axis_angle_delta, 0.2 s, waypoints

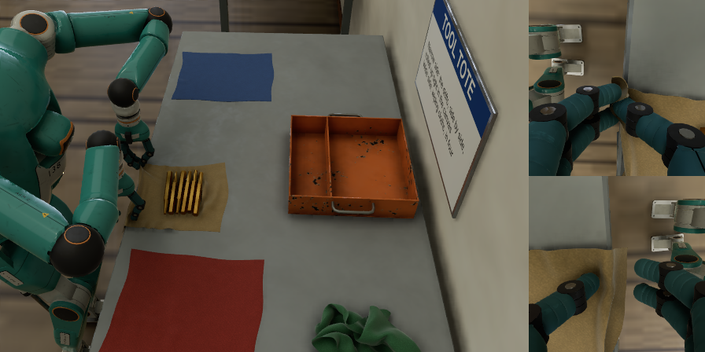R 311 -91 17, 1 0 -100, -100 0 -1, 28, tips 0 -23 146, 12 22 146, -12 21 146. L 309 101 20, 0 -1 -100, 100 0 0, 0, tips 0 5 146, 12 -5 147, -12 -4 148. Base. Camera 700 -926 1022, -3 70 -71, 100 4 0

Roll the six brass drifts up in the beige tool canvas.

right position: -0.2 -0.1 -0.2; rotation: -0.29 0.95 -0.13 0.5; gripper: 2.6; thumb: 0.0 0.3 0.0; index: 0.0 0.0 0.0; middle: 0.0 0.0 0.0
left position: -0.1 0.0 0.0; thumb: 0.0 -1.1 -0.9; index: 0.0 0.6 -0.6; middle: 0.0 0.7 -0.7
base: 0.0 0.0 0.0
